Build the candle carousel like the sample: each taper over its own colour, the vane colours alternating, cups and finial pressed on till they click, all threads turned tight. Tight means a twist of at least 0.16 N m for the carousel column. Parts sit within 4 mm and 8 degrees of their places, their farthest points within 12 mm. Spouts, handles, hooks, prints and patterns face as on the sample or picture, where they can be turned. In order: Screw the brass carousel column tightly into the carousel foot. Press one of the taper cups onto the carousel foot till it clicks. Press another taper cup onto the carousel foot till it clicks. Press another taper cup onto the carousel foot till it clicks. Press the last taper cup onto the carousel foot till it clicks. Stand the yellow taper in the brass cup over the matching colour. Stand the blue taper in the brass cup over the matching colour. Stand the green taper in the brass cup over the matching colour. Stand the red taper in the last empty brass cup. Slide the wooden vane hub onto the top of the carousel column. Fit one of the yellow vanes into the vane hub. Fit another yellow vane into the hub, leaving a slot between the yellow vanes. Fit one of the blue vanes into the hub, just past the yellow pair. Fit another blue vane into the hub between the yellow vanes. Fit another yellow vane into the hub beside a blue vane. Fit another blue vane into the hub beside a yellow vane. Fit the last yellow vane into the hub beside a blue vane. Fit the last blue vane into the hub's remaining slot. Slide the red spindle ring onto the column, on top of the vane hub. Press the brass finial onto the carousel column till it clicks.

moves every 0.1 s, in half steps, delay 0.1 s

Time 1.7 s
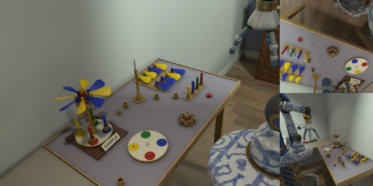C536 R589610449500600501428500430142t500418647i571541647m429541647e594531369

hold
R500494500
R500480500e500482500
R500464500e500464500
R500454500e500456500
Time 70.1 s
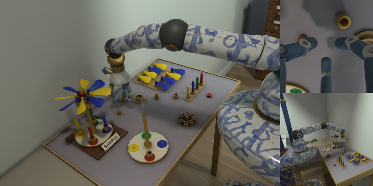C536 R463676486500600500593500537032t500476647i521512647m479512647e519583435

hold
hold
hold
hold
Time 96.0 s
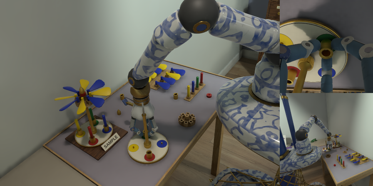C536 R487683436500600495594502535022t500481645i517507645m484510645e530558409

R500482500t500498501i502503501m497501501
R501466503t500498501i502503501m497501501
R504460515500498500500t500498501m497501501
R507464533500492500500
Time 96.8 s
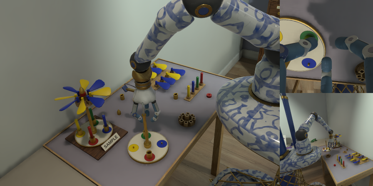C536 R490672449500600496586502550032t500476646i521512646m479512647e534550417

R561490606503438502500
R570496604503438502500
R573502599502440501500
R575508596502440501500
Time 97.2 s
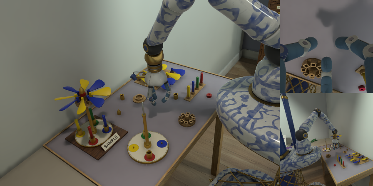C536 R503669472500600498556502583032t500476646i521512646m479512647e538543435

R574518588503446499500
R564524577503456499500
R545524554502474501500
R527520535502488501500
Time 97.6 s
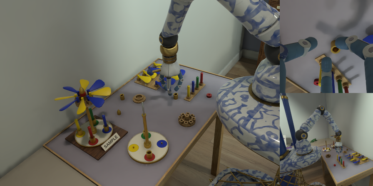C536 R519673491500600499520501598032t500476646i521512646m479512647e543542453

R512512518
hold
hold
hold
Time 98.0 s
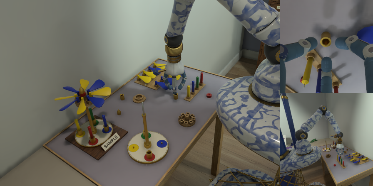C536 R523676496500600500515500599032t500476646i521512646m479512647e543544458

R501520498
R504538498
R503540499
R503530499
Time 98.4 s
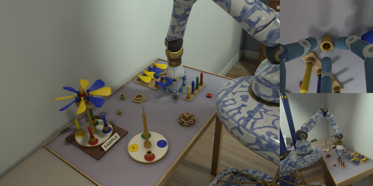C536 R523681496500600500515500599032t500476646i521512646m479512647e542546460

R501516498
R500504500
hold
Rt500502500i498499500m502498500
R500500500t500508500i493496500m507495500
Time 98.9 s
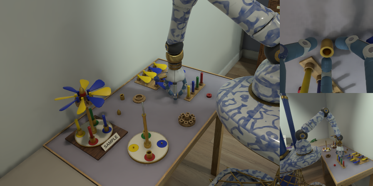C536 R523684496500600500515500599032t500476646i521512646m479512647e541549463

Rt500505500i497498500m503498500
Rt500506497i492495496m509495496
Rt500501500i498499500m502499500
Rt500503501i497499501m504498501
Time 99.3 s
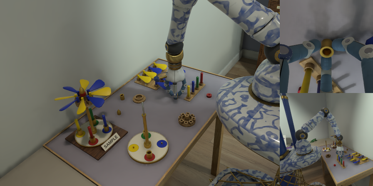C536 R523684496500600500515500599019t500483645i515508645m485508645e541549463

Rt500503499i495498498m505497498
Rt500511494i485492491m516491490
Rt500513492i482490488m518490487
Ri484491490m517491489
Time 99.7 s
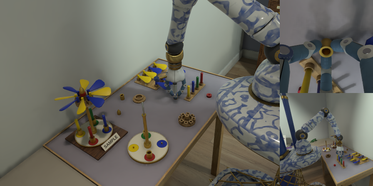C536 R523684496500600500515500599015t500484645i514507645m487507646e541549463

Ri484491490
Ri483491490m516490490
Rt500513493i482491489m517490489
R500498500t500514493
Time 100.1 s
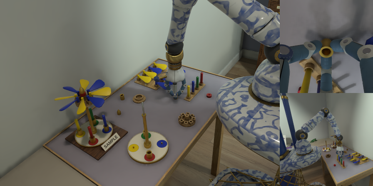C536 R523684496500600500515500599015t500484645i514507645m487507645e541549463

R492486497500498500500i481490488m518489488
R482474491500492500500m519489488
R463466473500474500500t500515492i481489487m519489487
R447462450500452500500i480489487
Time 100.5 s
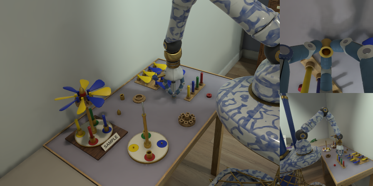C536 R520681494500600500510500599014t500484645i514507645m487507645e541547460

R451466419501428503500t500517491i479488486m521488486
R465474395501410503500t500518490i477488485m522487484
R486484380501402503500
R499492372501398503500
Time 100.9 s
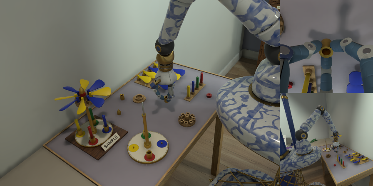C536 R511674476498600500455499589014t500484645i514507645m487507645e542541450

R507496370502398504500
R506500372502402504500
R498502381501424503500
R486504387499446502500
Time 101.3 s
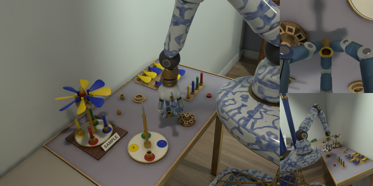C536 R512674448495600500406495535014t500484645i513507645m487507645e545536440

R470504393500470500500
R457506406
R460510434
R472514467
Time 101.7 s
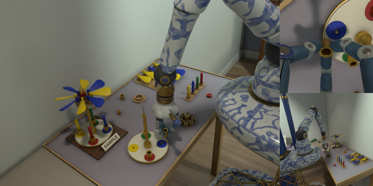C536 R504675426495600500401495516014t500484645i513507645m487507645e543538426

R483510489
hold
hold
hold
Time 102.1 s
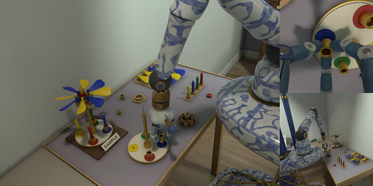C536 R502677423495600500402495517014t500484645i513507645m487507645e540541423

R500498500
hold
R499498502
R499498502
hold
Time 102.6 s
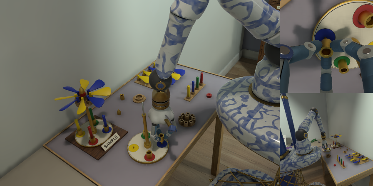C536 R501677423495600500402495517014t500484645i513507645m487507645e540541423

hold
R503508499
R504516501
R502516501i478487485m522487485
R502512501
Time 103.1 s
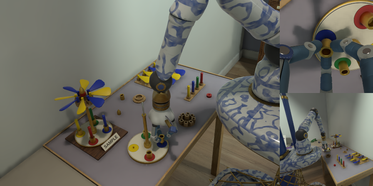C536 R502678423495600500402495517014t500484645i513507645m487507645e539542423

R500510500
R500510500
R498516499
R498524499
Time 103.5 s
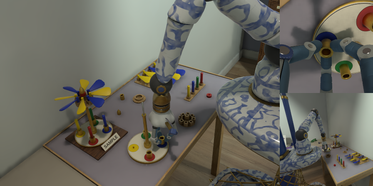C536 R502681423495600500402495517014t500485645i514507645m487507645e538543423

R500530500
R500530500
R500528500m523488484
hold
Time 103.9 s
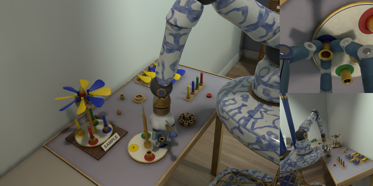C536 R502684423495600500402495517014t500485644i513507644m487507644e536546423

R500510500
R500500500
R500494500
R500488500
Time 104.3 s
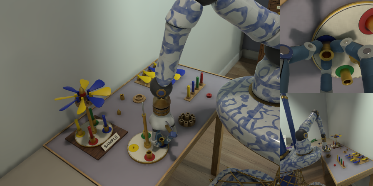C536 R502684423495600500402495517014t500485644i513507644m487507644e536546423

hold
R500490500
hold
hold
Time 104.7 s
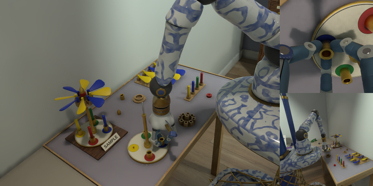C536 R502683423495600500402495517014t500485645i513507645m487507645e537545423

R500496500t500514493i482491489m518490489
R500498500t500505498i494497497m506496497
Rt500499500i501500500m500501500
Ri501501500m499501500
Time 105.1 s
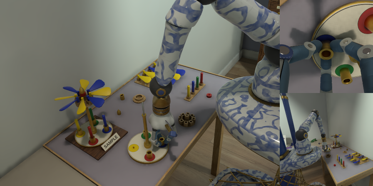C536 R502683423495600500402495517015t500484645i514507645m487507645e536545423

Rt500499499i501501499m499501499
Rt500498499i502501499m499501499
Rt500497500i503501500m498501500
Rm498501500
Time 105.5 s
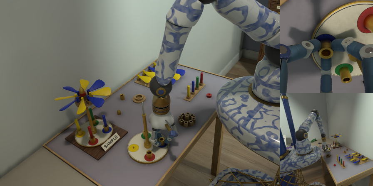C536 R501683423495600500402495517020t500481645i516508644m485508645e537545423

R500498500i502502501m497502501
R500484500t500498501i503502501m496502501
R503468502t500497501i503503501m496502501
R512464508m497502501
R519468518500502500500t500498501i502502501
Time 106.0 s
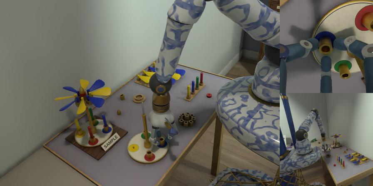C536 R502679423495600500402495517028t500478646i519510645m481511646e539542423

R529462543500510500500e534468521
R533456570498520499500e541464532
R514460594499530497500e529474546
R485470608498538496500e510492550
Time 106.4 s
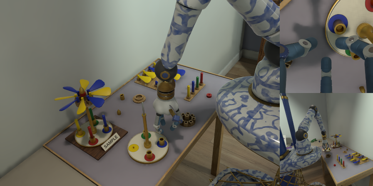C536 R507671432495600499403495525032t500476647i521512646m479512646e547535428

R458482614498542496500e486512546
R439494613499544497500
R425506609501544498500
R418512601501544498500
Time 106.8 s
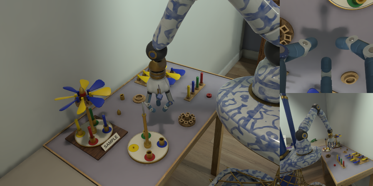C536 R500666456497600499415498553032t500476647i521512646m479512646e545537439

R410516599501544498500
R408520595501544498500
R408522595501544498500
R409520593500544500500
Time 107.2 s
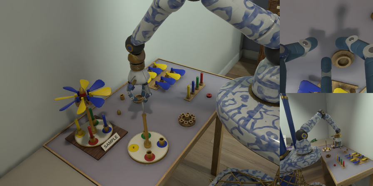C536 R481670478499600500437500577032t500476647i521512646m479512646e533552446

R413520591502538501500
R424520581502528501500
R445518564502516501500
R467514543502508501500
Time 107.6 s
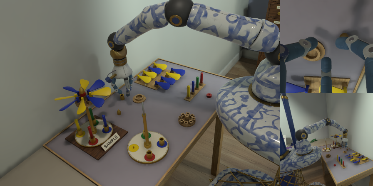C536 R463674497501600499460501592032t500476647i521512646m479512646e524575457

R484508521
hold
hold
hold
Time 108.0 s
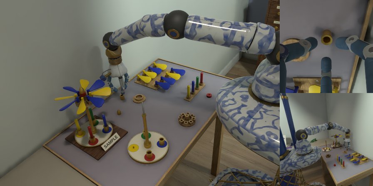C536 R459676503501600500464501593032t500476647i521512646m479512646e523585462

R498520499
R498538496
R499540497
R500530500
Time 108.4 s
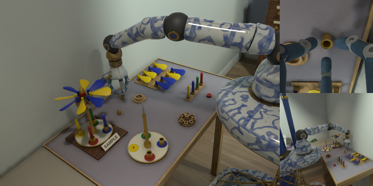C536 R459680503501600500464500593032t500476647i521512646m479512646e523588462

R499518502501498503500
R500506500
R501500498500500500500
Rt500503500i498499500m502499500
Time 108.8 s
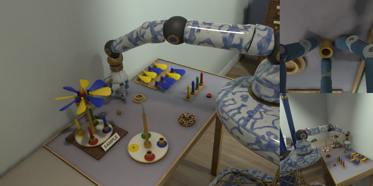C536 R459685503500600500463500593032t500476647i521512646m479512646e523591462

Rt500509500i493496500m507496500
Rt500507500i494497500m505497500
Rt500507497i492495497m508496497
Rt500502500i499499500m501500500
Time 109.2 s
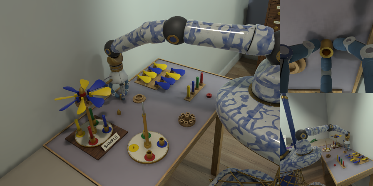C536 R459684503500600500463500593021t500483647i517510647m483509646e523591462

Rt500500501i499499500m499500500
Rt500508497i491495496m509495496
Rt500516491i480489488m520488488
Rt500519489i478488485m523487485
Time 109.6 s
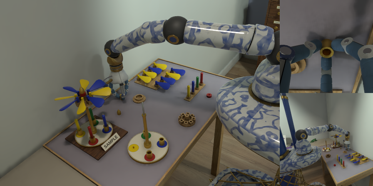C536 R459684503500600500463500593018t500484647i515508646m485509646e523591462

Rt500514492i483490489m517490489
hold
Rt500513493
Ri483491490m517490490
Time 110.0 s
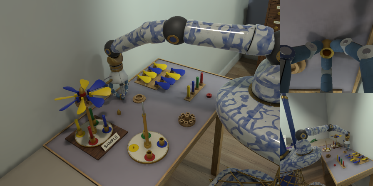C536 R459684503500600500463500593014t500486645i514508645m486508645e523591462

R502496501
R507480500
R515458496
R531428482
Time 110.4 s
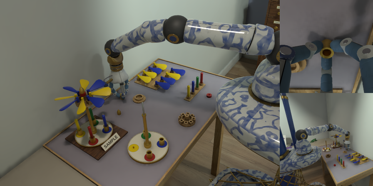C536 R459683503500600500463500593014t500486646i513508645m486508645e523589462

R546408468t500514492i482490489m518489489
R551400450t500516491i479489487m520487487
R550400432t500519489i477487484m523486484
R546408417i476487483m524485483e542398430
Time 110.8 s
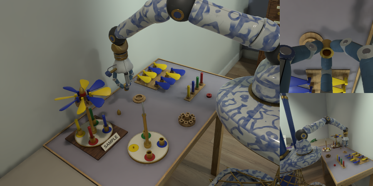C536 R468665496499600500463499593014t500486645i513508645m486508645e527565455

R539416406
R530426395t500519489
R525436387
R517448381
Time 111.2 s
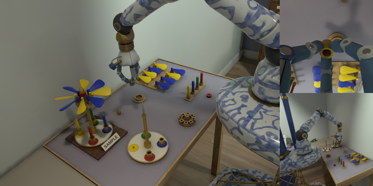C536 R476647476499600500463499593014t500486645i513508645m486508645e538544440

R510458377501502496500
R505470371
R500484370499500494500
R495500371
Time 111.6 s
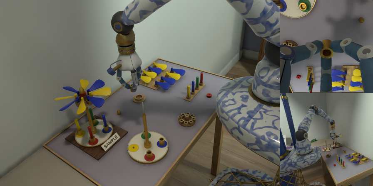C536 R478638450500600501464499593014t500486645i513508645m486508645e546536426

R490518378499502497500
R486542392499502497500
R483564417
R486588452498500499500
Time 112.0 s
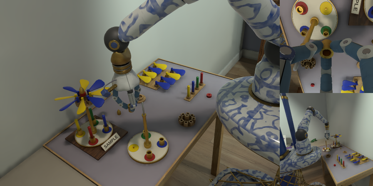C536 R477642423503600501464500593014t500486645i513508645m486508645e545538415

R491604482498500499500
R494614508
R497610522500500500500
R499584519e466548501
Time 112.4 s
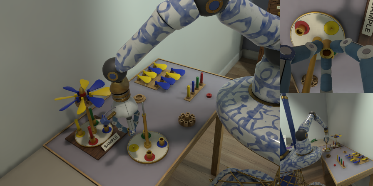C536 R474663417505600501464501593014t500486645i513508645m486508645e535550412

R501554510e479532498
R501526506
R501506506500500500500
hold
